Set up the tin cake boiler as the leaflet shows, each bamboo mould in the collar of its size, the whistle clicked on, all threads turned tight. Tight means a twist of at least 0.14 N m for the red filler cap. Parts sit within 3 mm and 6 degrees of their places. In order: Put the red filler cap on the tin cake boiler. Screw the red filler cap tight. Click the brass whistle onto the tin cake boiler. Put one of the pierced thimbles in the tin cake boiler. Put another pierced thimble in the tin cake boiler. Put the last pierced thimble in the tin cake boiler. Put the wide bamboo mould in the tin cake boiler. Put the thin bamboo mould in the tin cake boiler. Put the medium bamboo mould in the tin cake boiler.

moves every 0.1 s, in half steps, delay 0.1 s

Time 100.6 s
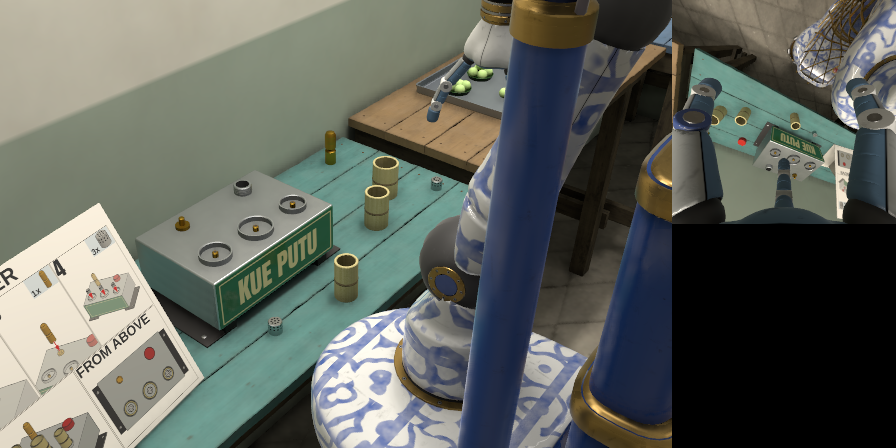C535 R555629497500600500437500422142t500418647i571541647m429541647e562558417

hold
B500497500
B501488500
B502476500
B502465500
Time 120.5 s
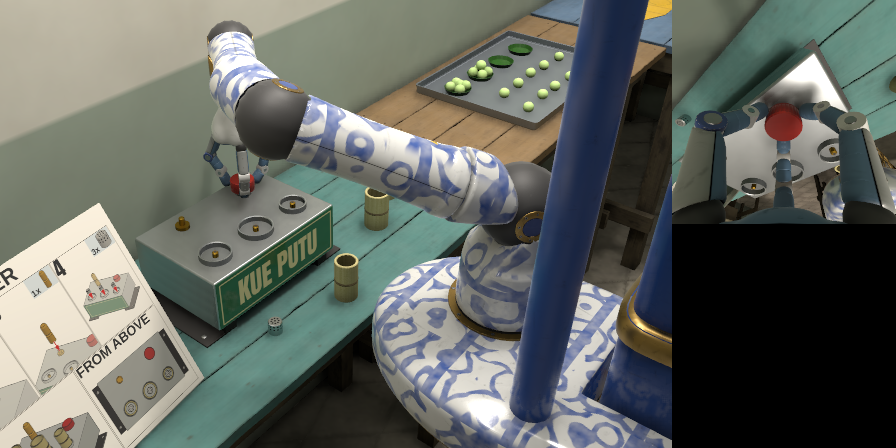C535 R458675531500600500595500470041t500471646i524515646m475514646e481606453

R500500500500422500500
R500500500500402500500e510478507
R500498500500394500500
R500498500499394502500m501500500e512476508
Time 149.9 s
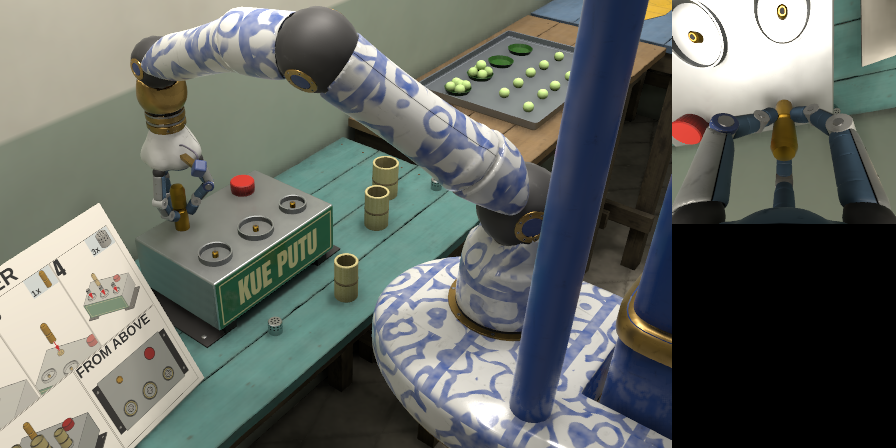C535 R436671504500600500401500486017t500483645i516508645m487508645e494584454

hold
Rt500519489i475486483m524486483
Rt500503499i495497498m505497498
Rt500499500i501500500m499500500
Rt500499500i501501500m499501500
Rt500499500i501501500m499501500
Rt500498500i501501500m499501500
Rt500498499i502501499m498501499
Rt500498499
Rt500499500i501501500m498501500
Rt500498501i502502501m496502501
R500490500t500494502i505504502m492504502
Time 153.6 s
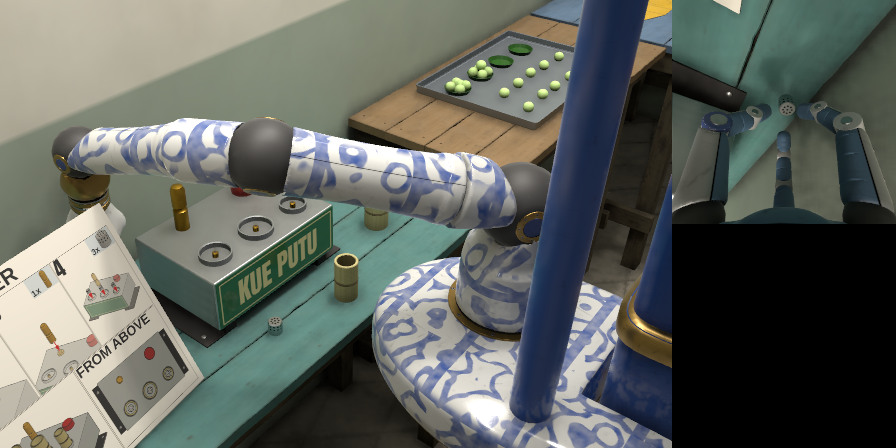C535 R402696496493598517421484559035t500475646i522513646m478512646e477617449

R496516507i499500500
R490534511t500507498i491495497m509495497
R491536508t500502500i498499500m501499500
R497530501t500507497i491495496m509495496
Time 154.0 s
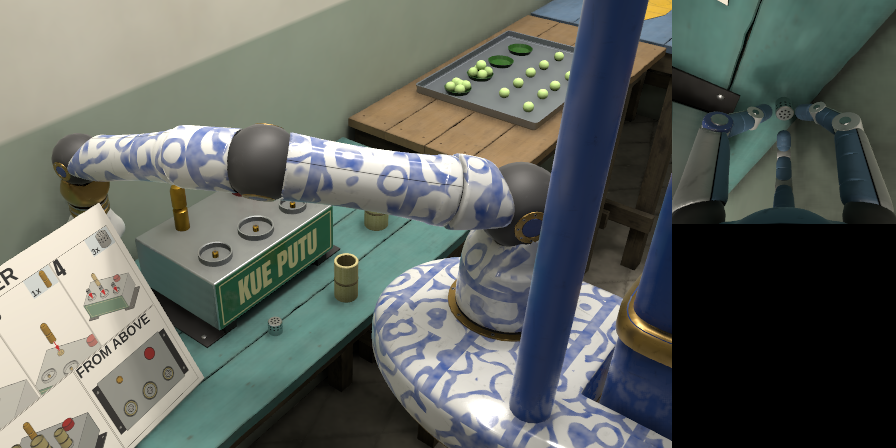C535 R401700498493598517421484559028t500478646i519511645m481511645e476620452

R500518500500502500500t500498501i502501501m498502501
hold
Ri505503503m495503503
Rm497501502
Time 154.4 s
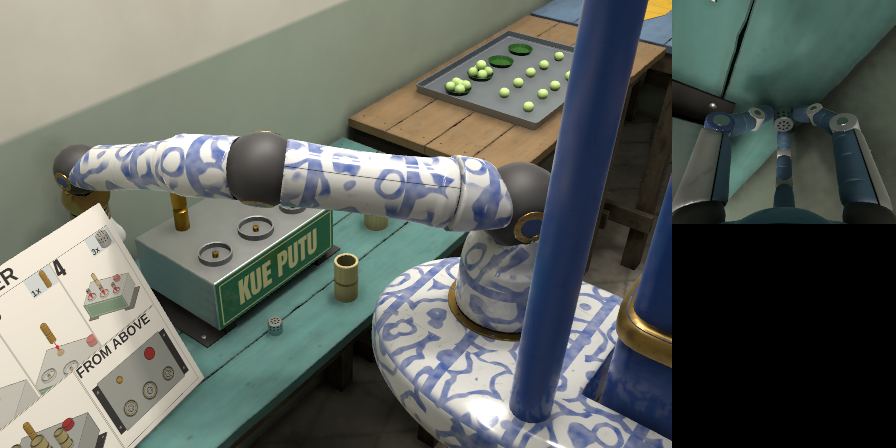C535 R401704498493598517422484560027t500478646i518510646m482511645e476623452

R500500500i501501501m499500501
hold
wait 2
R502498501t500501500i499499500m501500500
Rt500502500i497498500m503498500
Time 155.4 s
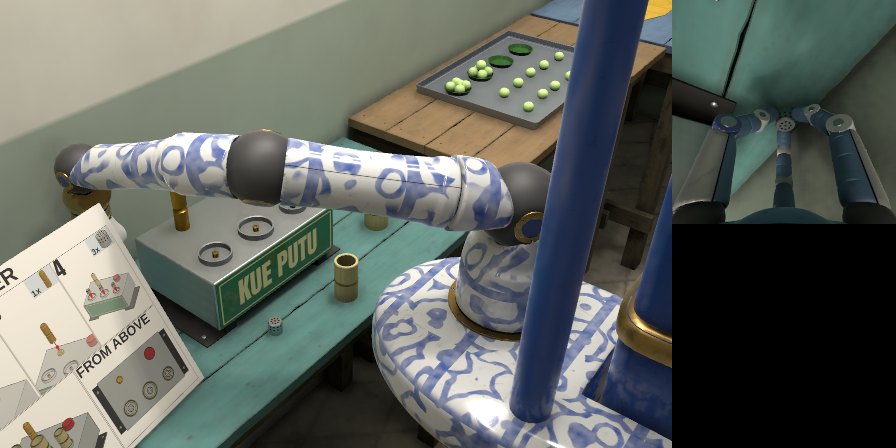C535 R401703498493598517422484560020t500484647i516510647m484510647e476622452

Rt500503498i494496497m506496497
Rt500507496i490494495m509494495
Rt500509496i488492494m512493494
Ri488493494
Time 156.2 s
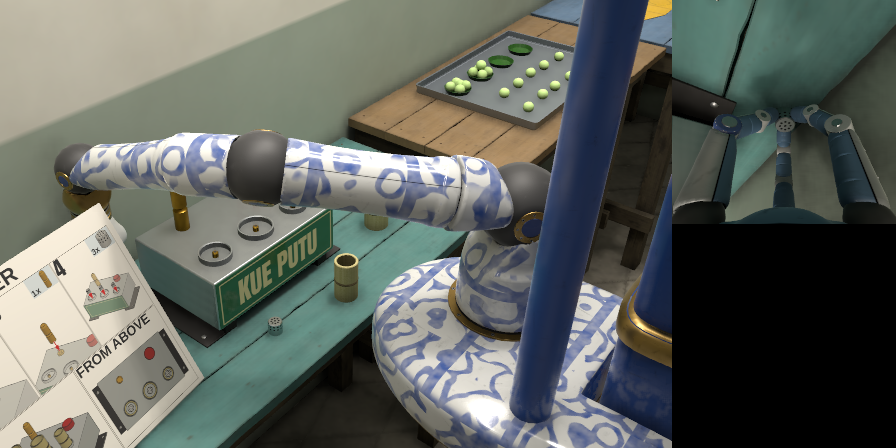C535 R401703498493598517422484560018t500484646i515509647m485508646e476623452

R500450500
R502428501500502500500
R504412499500504500500e508462496
R508400501500504500500e510458495
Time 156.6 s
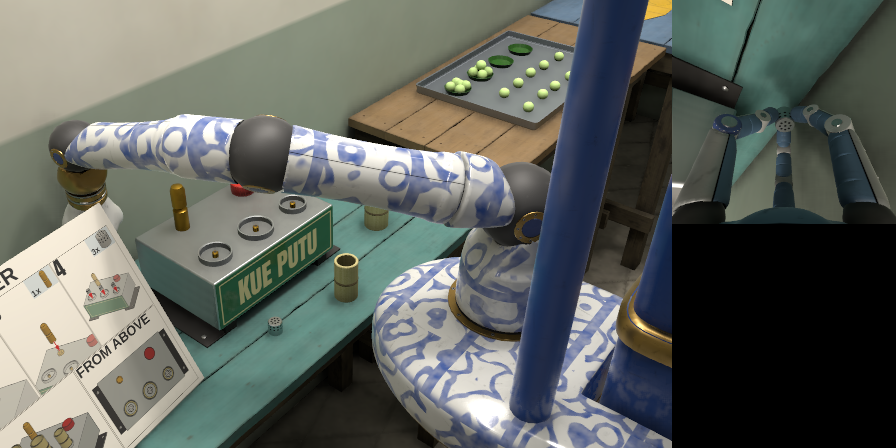C535 R401692498493598517422484561018t500484646i515509647m485508646e477617452

R513394500500504500500
R518392502500506500500
R524394504501506498500
R535398503501506498500
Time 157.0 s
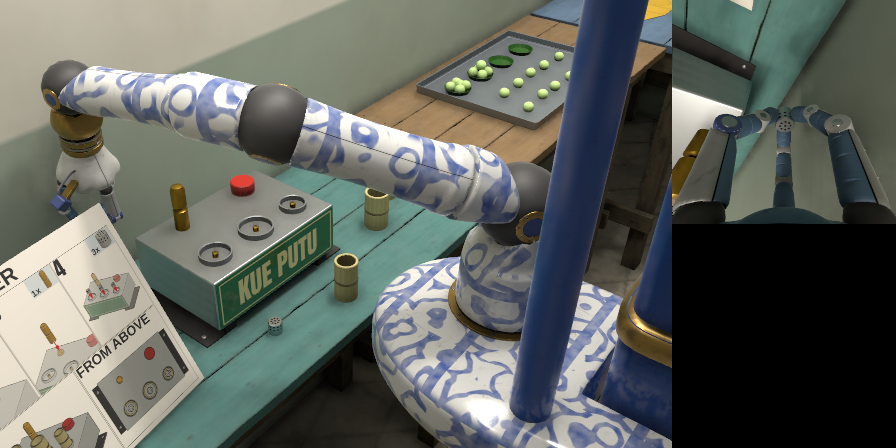C535 R405668498493598517425484564018t500484646i515509647m485508646e481606451

R547404505
R564414504500504500500e541434471
R580430507501506498500
R594454507501506498500
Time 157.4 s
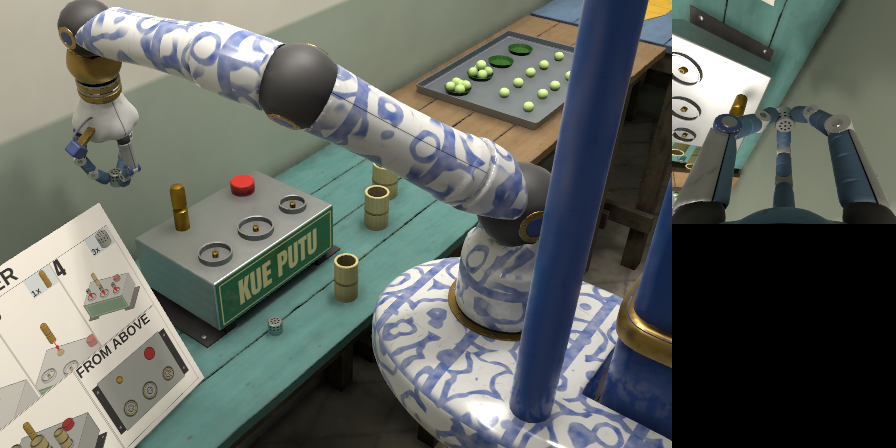C535 R417649499494598517427484567018t500484646i515509647m485508646e488592447

R603474508501506498500
R609488508501506498500
R609498508501506498500e569446468
R609512508501506498500
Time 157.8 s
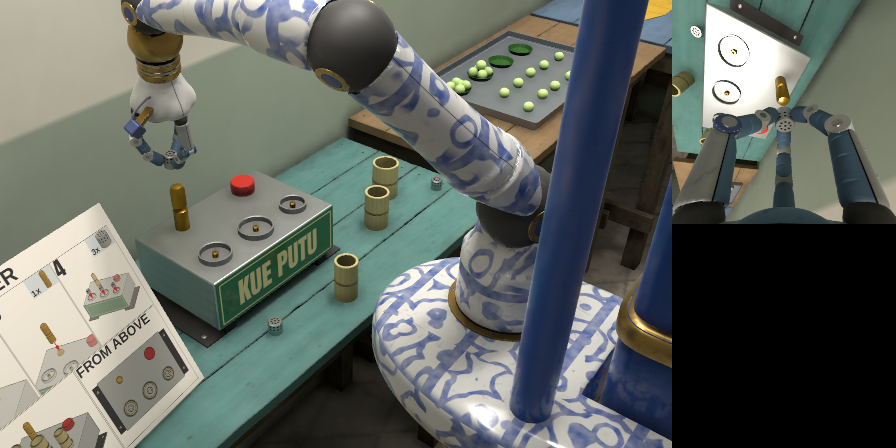C535 R440644501494598517430484570018t500484646i515509647m485508646e503577439

R603526508501506498500
R592548509501506498500
R575566508501506496500
R549572503501506496500
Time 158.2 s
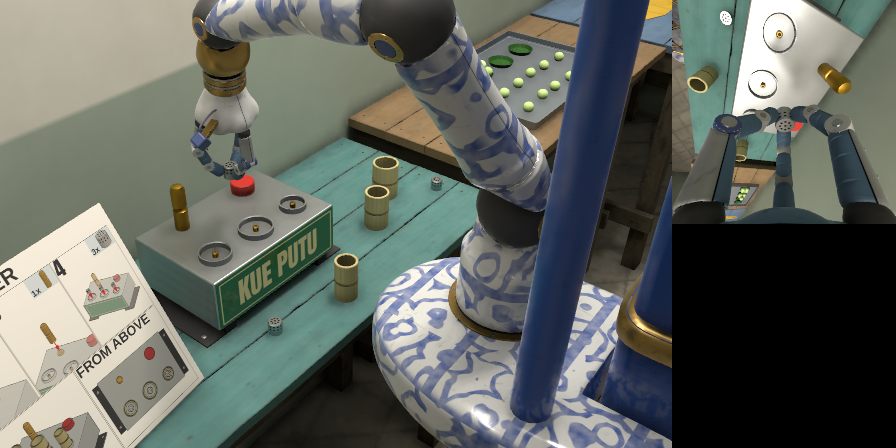C535 R461652502495598517433484573018t500484646i515509647m485508646e517568436

R525568502e483512493
R512552502500502500500e478514495
R504534501e486508498
R500516500e494504500
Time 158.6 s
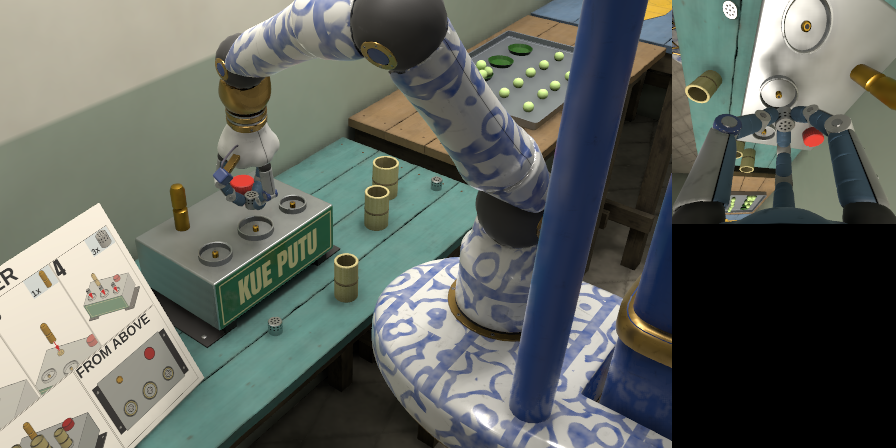C535 R466665502496598517435485574018t500484646i515509647m485508646e515569435

Re498502499
Ri489493494m510495495
R500500500
hold
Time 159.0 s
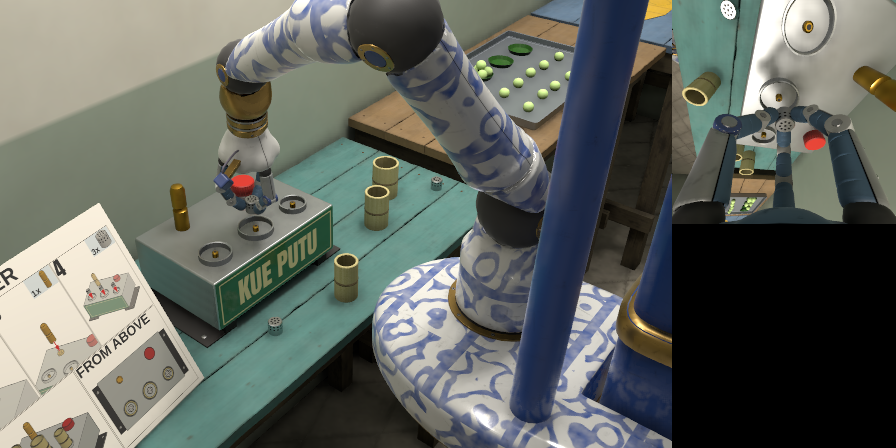C535 R466667502496598517435485574018t500484646i515509647m485508646e514570435

hold
hold
R503510499
R505520497
R505524497
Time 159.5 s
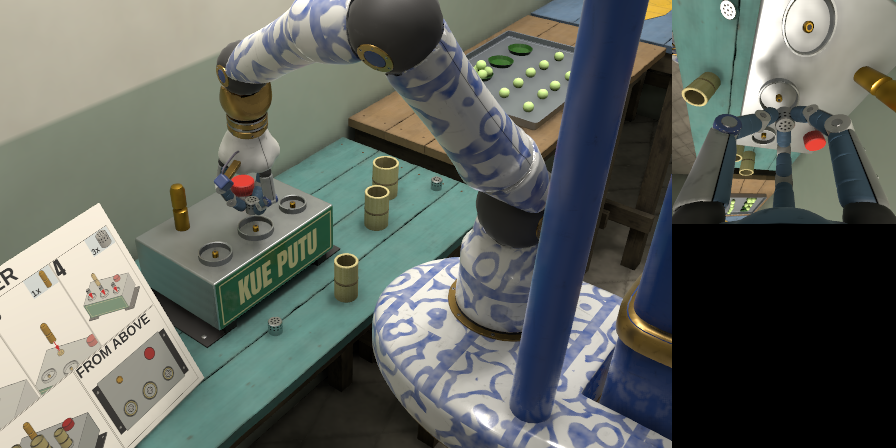C535 R466668502496598517435485574018t500484646i515508647m485508646e514570435

R505524497
R503522499
R500518500
R499516502
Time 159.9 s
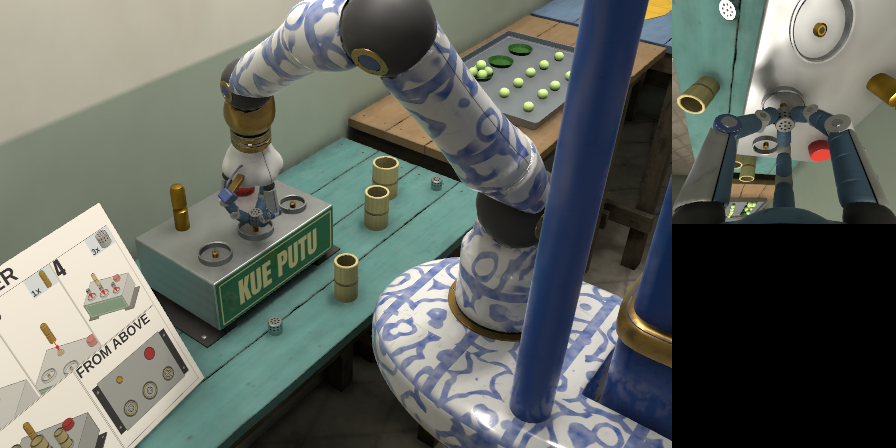C535 R467673502497598517435485574018t500484646i515508647m485508646e512571435

R500512500
R499510502
R501508503
hold
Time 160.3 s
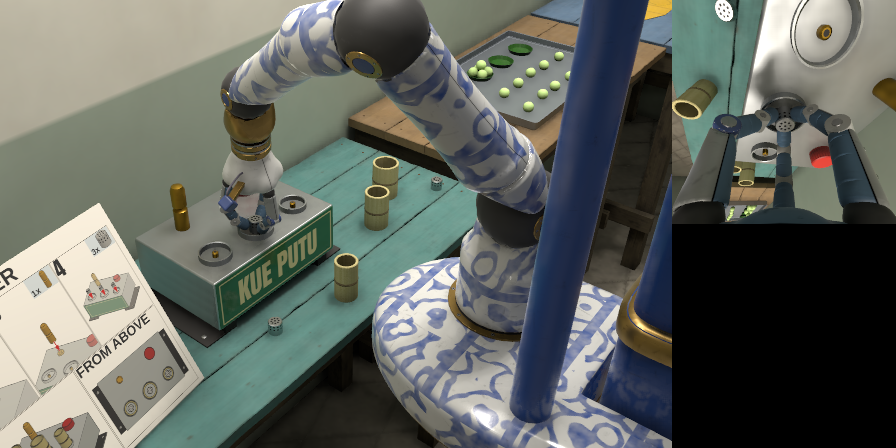C535 R467676501496598517435485574018t500484646i515508647m485508646e511572436

hold
hold
R500500500
Ri488493494m509493496
hold
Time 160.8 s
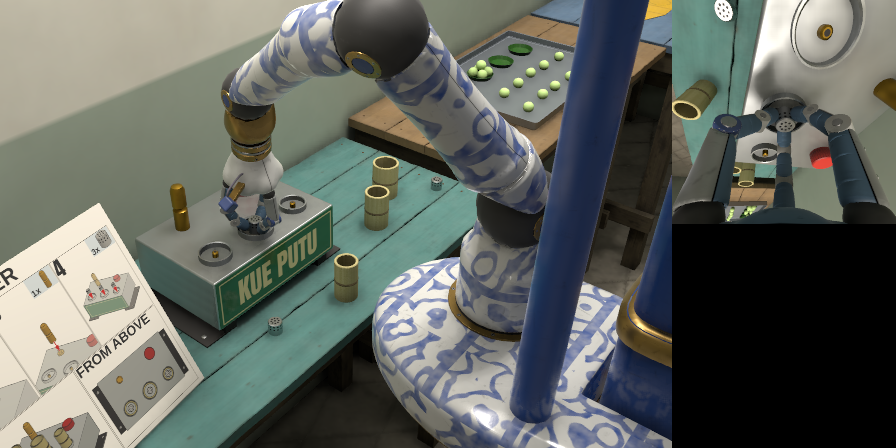C535 R467676501496598517435485574018t500484646i515508647m485509646e511572436

hold
R500500500
hold
hold
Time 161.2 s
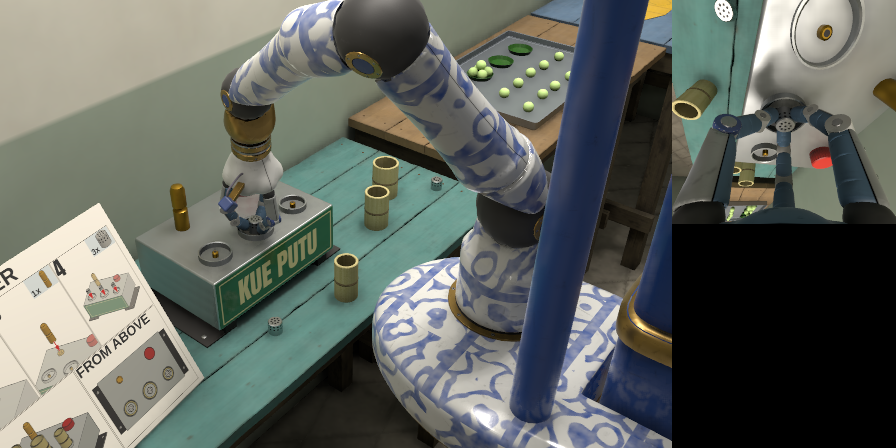C535 R467676501496598517435485574018t500484646i515508647m485508647e511572436

hold
Rt500506497i492495496m507496496
Rt500502499i498499499m502499499
Rt500499500i501500500m499500500
Rt500499500i501501500m499501500
Rt500498500i502501500m498501500
Rt500497500i502501500m498501500
Rt500496500i503502500m497501500
Ri502501500
hold
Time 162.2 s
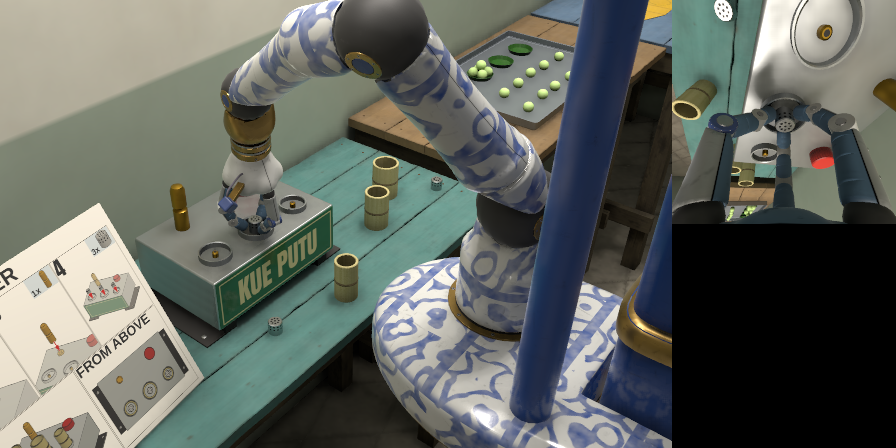C535 R467676501496598517435484574025t500481646i518510647m482510647e511572436

Rt500497501
R500496500t500494501i504502500m497502500
R502480501500498500500t500491501i505503500
R503460499500492500500t500491501
R502438494499468497500t500496501i502501500
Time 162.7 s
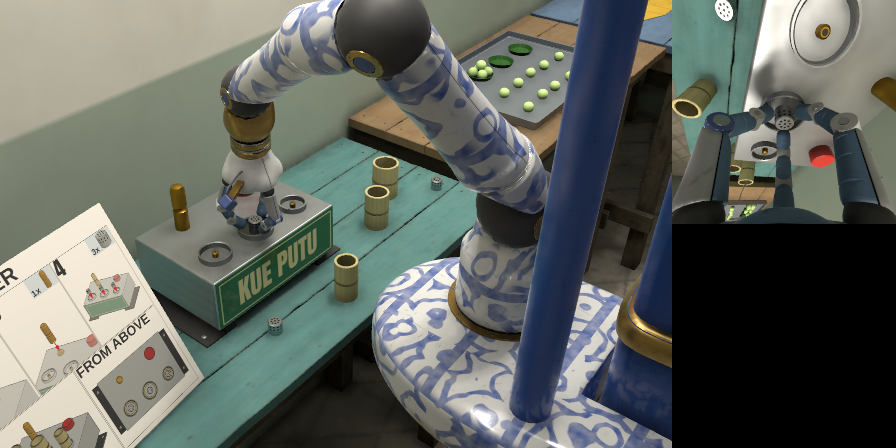C535 R467674502496598517434485574032t500476646i521512647m479511647e512571436

R504426487497444497500t500501500
R510422470495432496500i499500500
R514426450496426494500t500502500e593456530
R518444432498424493500
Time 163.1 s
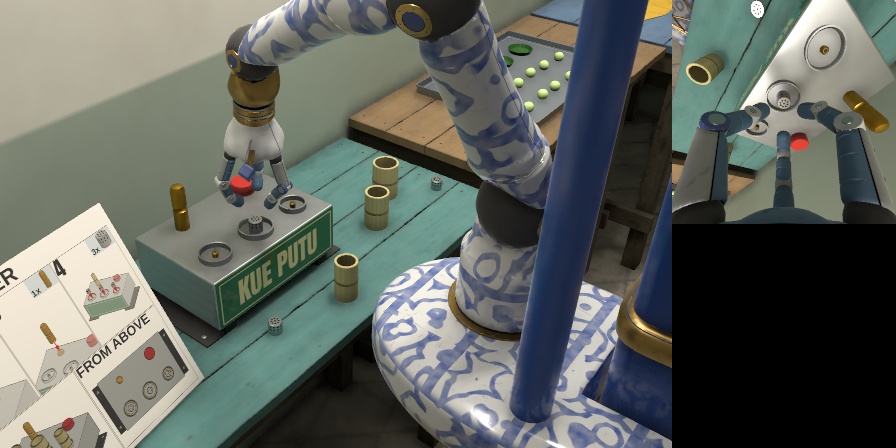C535 R468659498492599513412487546036t500473647i523513647m478512647e527562441

R521468421498424493500
R523502421499426491500
R521534429501426492500
R514564444501424492500
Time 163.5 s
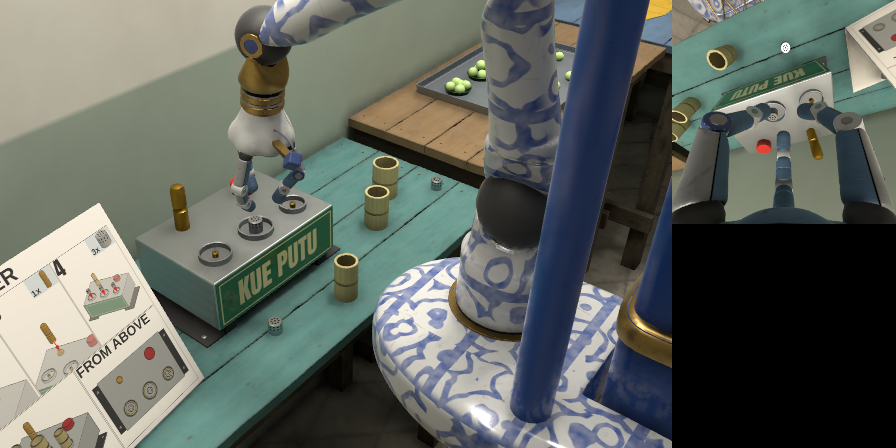C535 R472653482492599507401492490035t500474647i522513647m478512647e545555450

R510582461500424494500
R506592475500426494500
R505592485502424494500e428524464
R503594490502424494500
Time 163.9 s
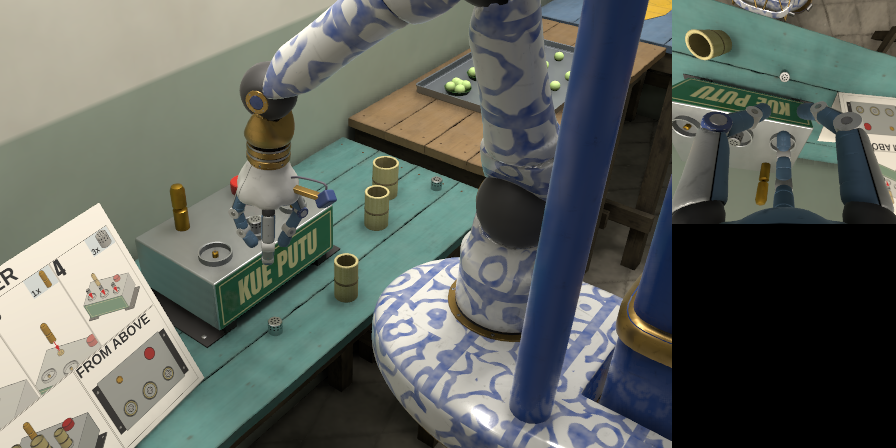C535 R474669472494600504422497438035t500474647i522513647m478512647e537557445

R502592494504426495500
R503578499503436497500
R503562499503450499500
R503542499502472501500
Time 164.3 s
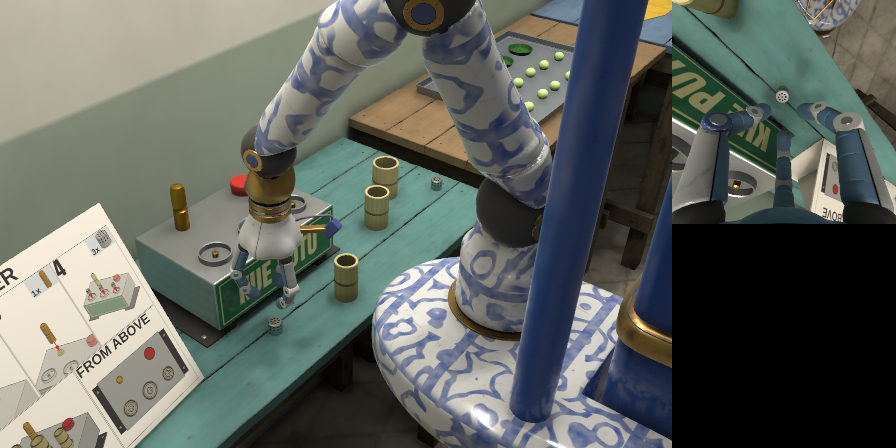C535 R475689471496600504465502406035t500474647i522513647m478512647e522564443

R501526498500490500500
R500512500
hold
R500500500
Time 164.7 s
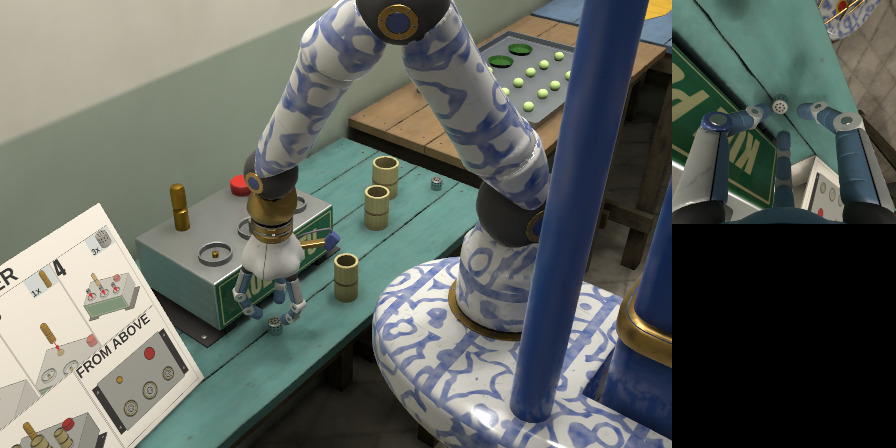C535 R475695471496600504477503403035t500474647i522513647m478512647e516566444

hold
hold
R499502502500502500500t500501500m501500500
R498518506495510496500t500503499i497498499m504498499
R496532511492518493500t500506498i493496497m508496497
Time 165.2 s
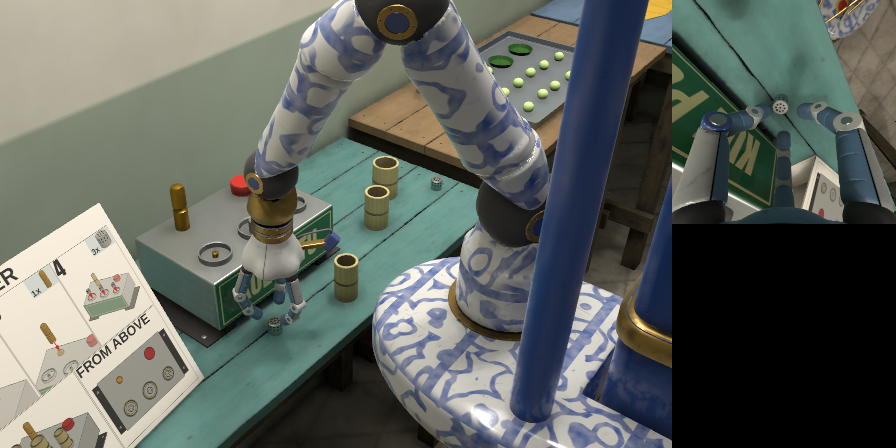C535 R475696471496600504477503403035t500474647i522513647m478512647e516566444

R497534510494516494500t500501500i499499500m501500500e460526506
R499528504e472520502
R502516501
R502506501
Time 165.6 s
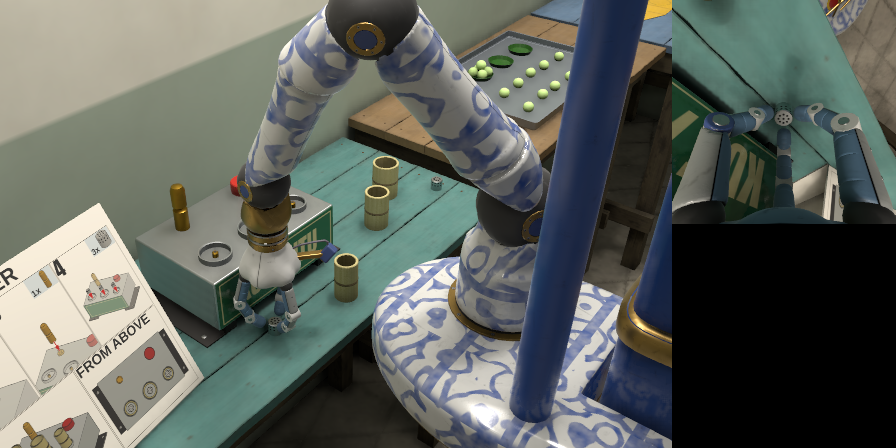C535 R474703472500600500467500405029t500477646i519511646m481511646e508571446

hold
R500500500
hold
R500500500
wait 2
Rt500505500i496498500m505497500
Rt500511500i491495500m509495500
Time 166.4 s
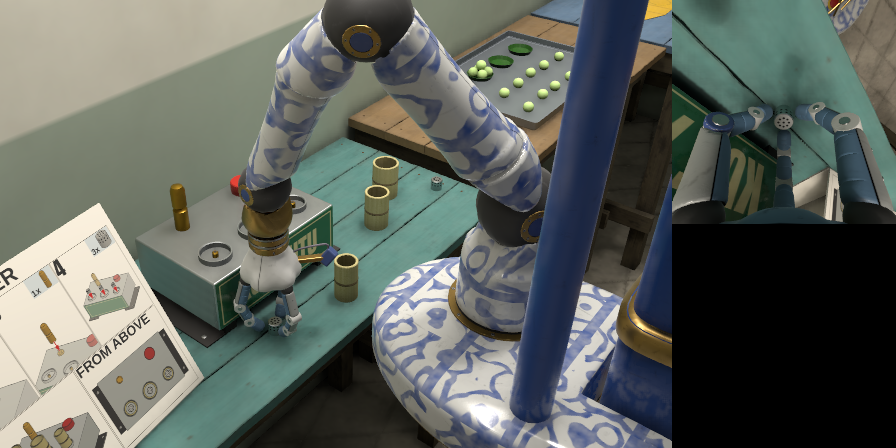C535 R475704472500600500468500405031t500476646i520512646m480512647e508572446

Rt500503499i497498499m504498498
Rt500506497i492495496m508495496
Rt500508496i489493494m511493494
Ri489494495m510494495
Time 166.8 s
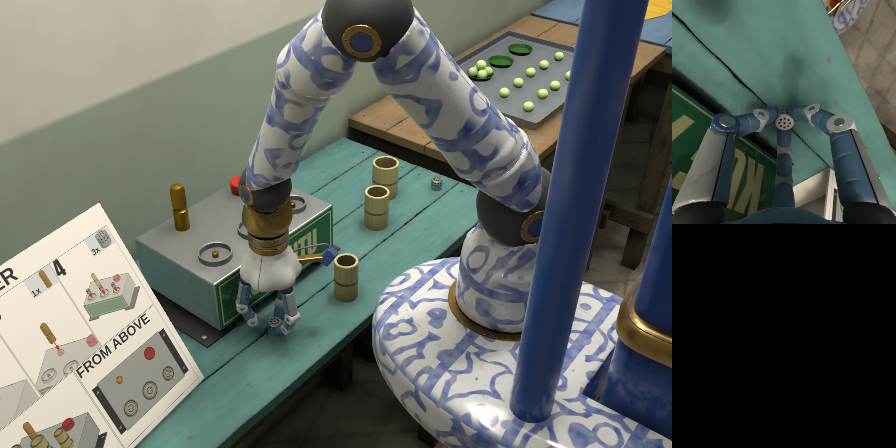C535 R475703472500600500468500405021t500482646i516509646m485509646e508572446

hold
Rt500507497
hold
hold
R500478500
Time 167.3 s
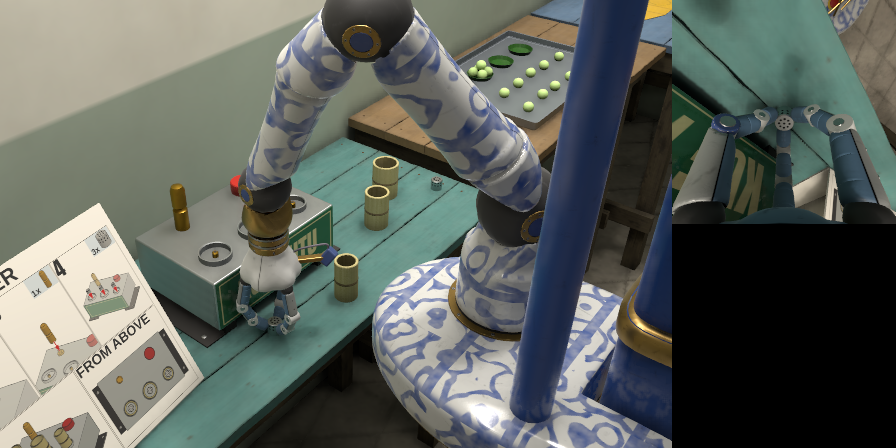C535 R475704472500600500468500405018t500483646i515509646m485508646e508572446

R500454500
R499434502
R495420503
R490410505501504498500
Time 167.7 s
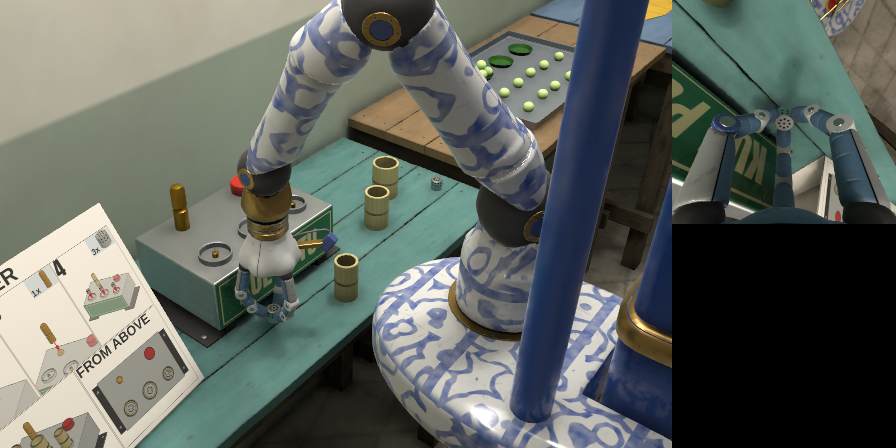C535 R474695472500600500467500405018t500483646i515509646m485508646e515567445

R485404508501510498500e558472498
R474406515500524500500e543482497
R462412521500536500500
R442432530501542498500
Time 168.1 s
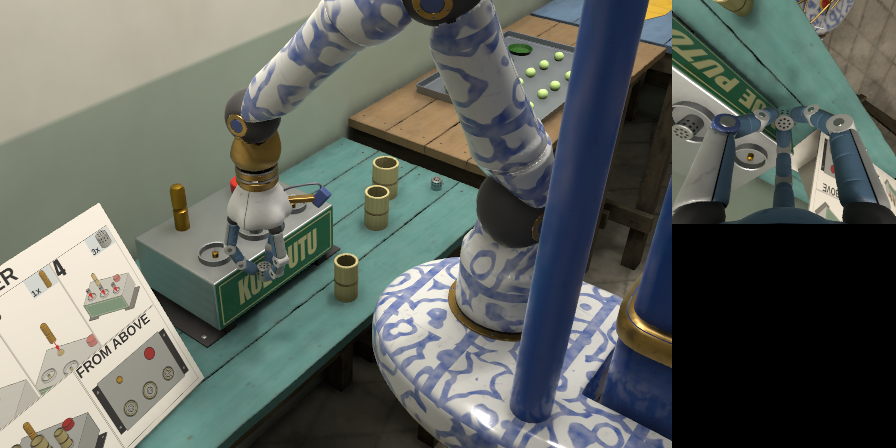C535 R471675474499600500459500409018t500483646i515509646m485508646e527561445

R429456538501542498500
R429480538500536500500m510496496
R440496531500530500500
R462510519500520500500
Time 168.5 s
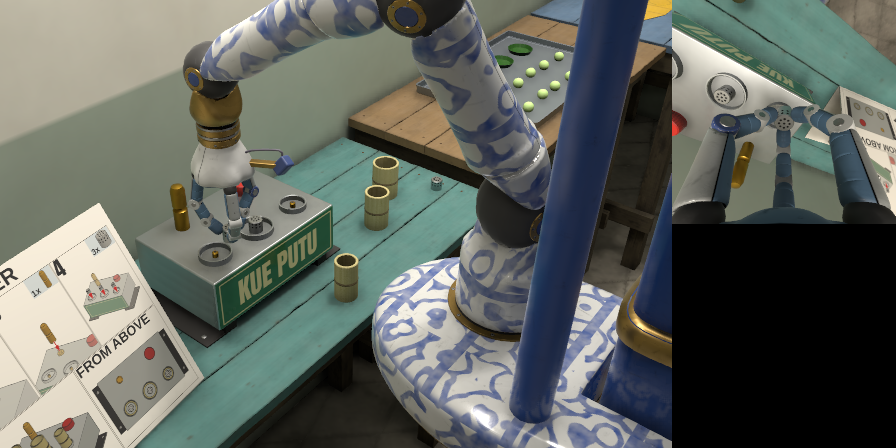C535 R458664482500600500434500425018t500483646i515509646m485508646e519565444

R482516511499510502500
R494512504
hold
hold
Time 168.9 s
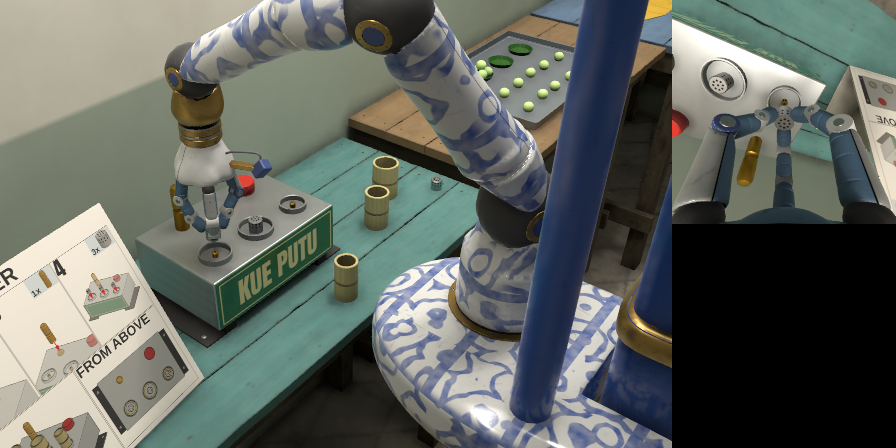C535 R452666485500600500427500432018t500483646i515509646m485508646e513569444

hold
hold
R500510500e492506493
R500520500i491493495
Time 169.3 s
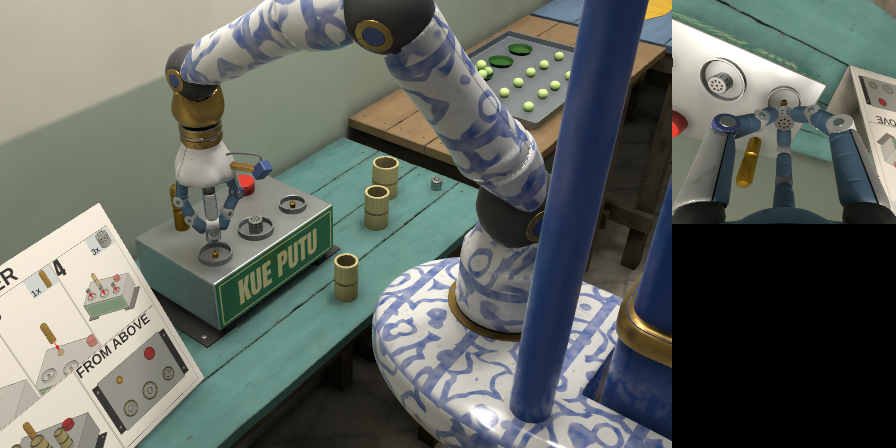C535 R452667484500600500427500432018t500483646i515509646m485508646e513569444

R497524501500502500500
R499522502
R500520500
R501516498
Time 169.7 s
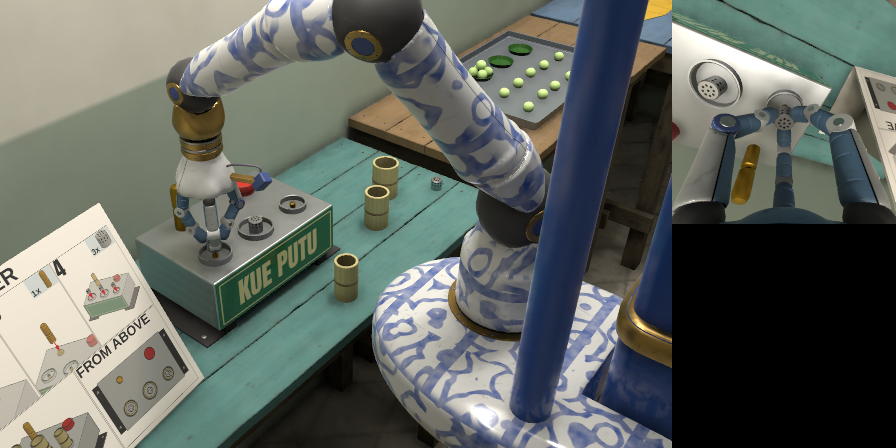C535 R452672485500600500426500433018t500483646i516508646m486508646e510571443

R502514501
R502510501
R500508500
R500506500
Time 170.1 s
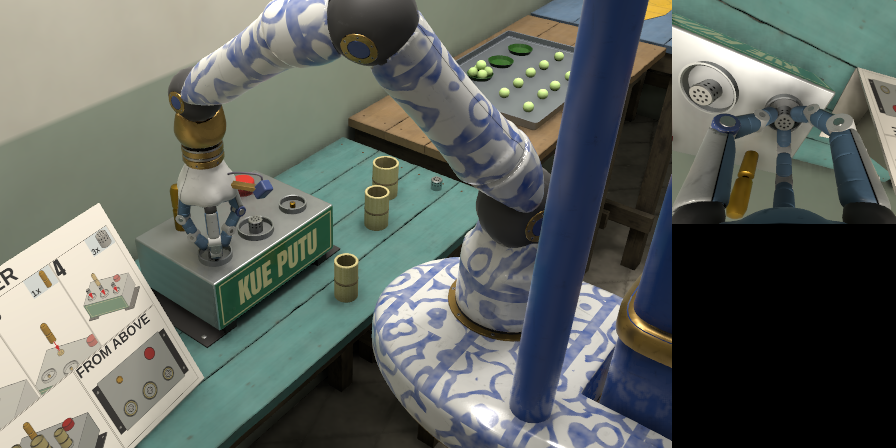C535 R452675484500600500426500433018t500483646i516508646m486508646e509571443

hold
hold
Rt500506498i492496497m507496497
Rt500502499i497499499m502499499
Rt500499500i501500500m499500500
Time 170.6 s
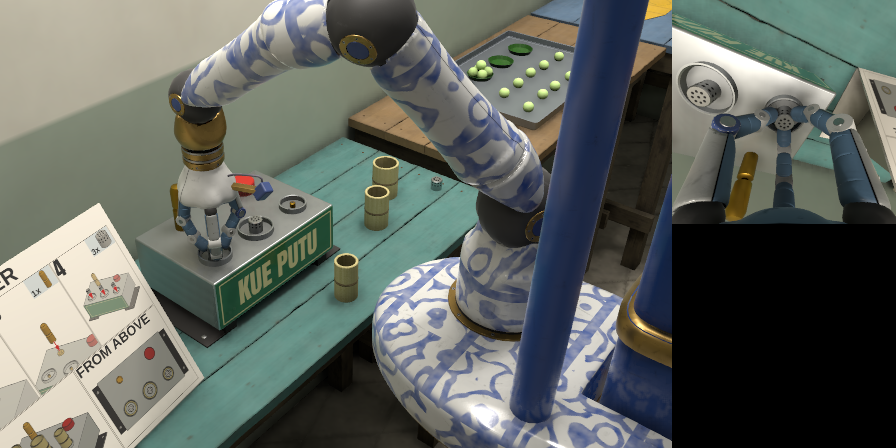C535 R452675484500600500426500433019t500483646i516509646m486508646e508572443

Rt500499500i501500500m499501500
Rt500498500i502500500m499501500
Rt500498500i502501500m498501500
Rt500498500m498501500
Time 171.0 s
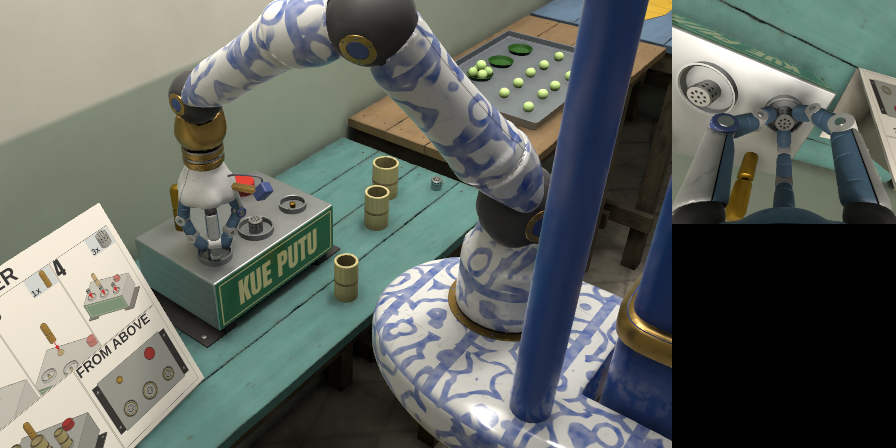C535 R452675484500600500426500433023t500481646i518509646m484509646e508572443

Rt500498500m498501500
R500496500t500497500i501501500m497502500
R501478503t500492500i505504500m493504500
R504456506500504500500i505504500
R522446522500510500500
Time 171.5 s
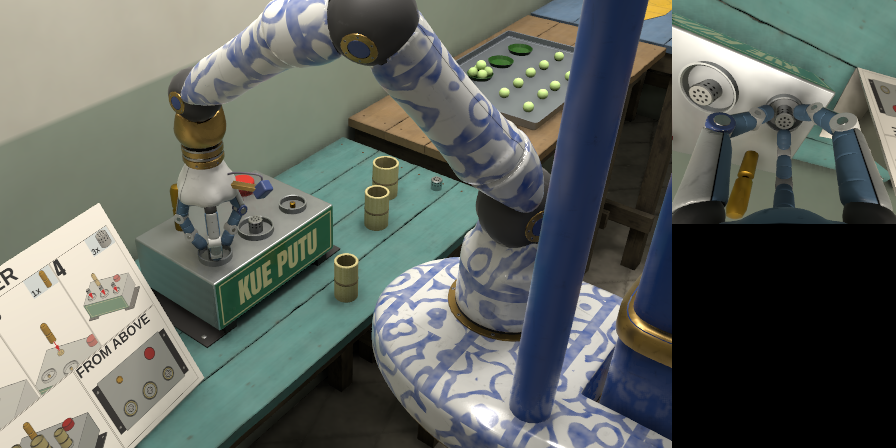C535 R452673485500600500426500433030t500477646i520511646m480511646e509571443

R543450541500514500500e534476511
R561468560500518500500
R570486571501520498500
R574500576501522498500
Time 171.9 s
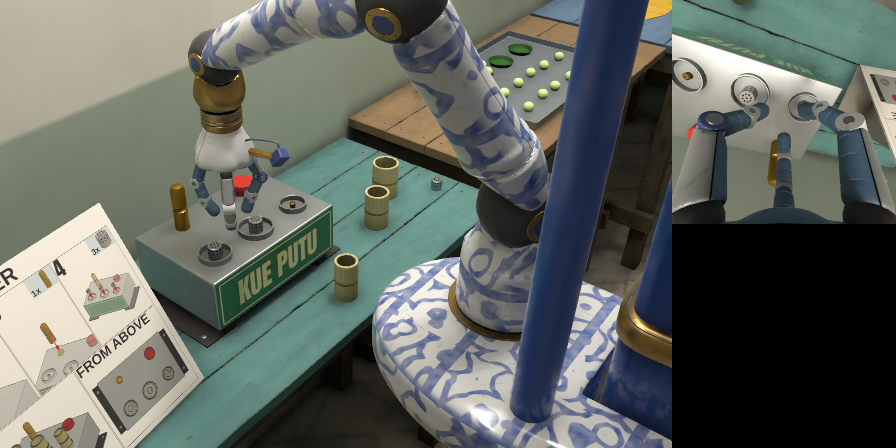C535 R461664493499600500420499440040t500472646i524514646m476514646e517566446

R576508577500522500500
R577512575500520500500e508494526
R577512575503520499500e501500523
R575512575503520499500e497500528
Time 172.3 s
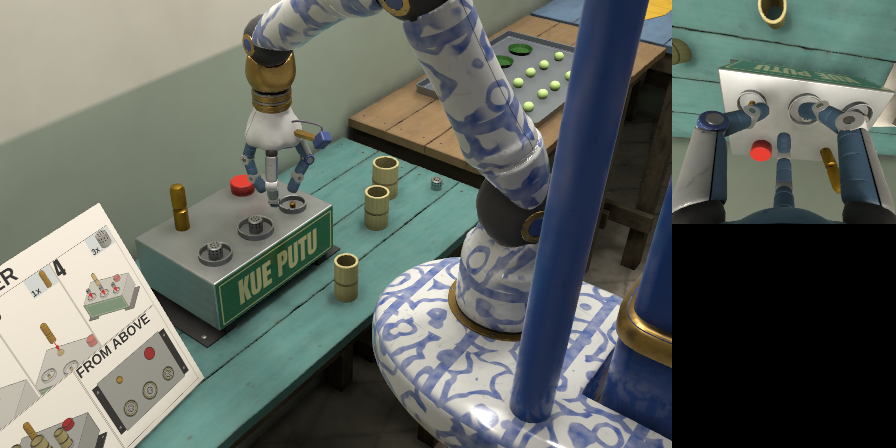C535 R477665509499600499411499454040t500472646i524514646m476514646e521563453

R577512575501520498500e495502534
R577514575501520498500e492506539
R575514575501520498500e489510541
R575514575500520500500e487512546
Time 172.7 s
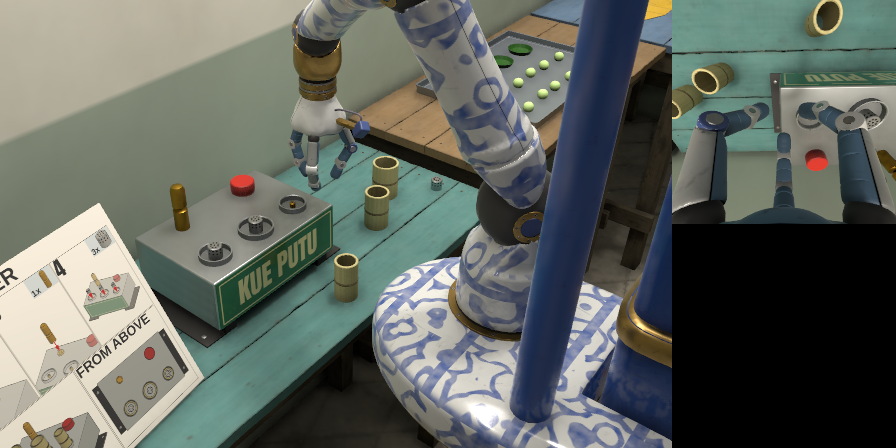C535 R494668525500600500405500468040t500472646i524514646m476514646e520564461

R577514575502520501500e488514551
R577514575503522499500e487518555
R575512575501522498500e489522560
R575514575500520500500e492524565
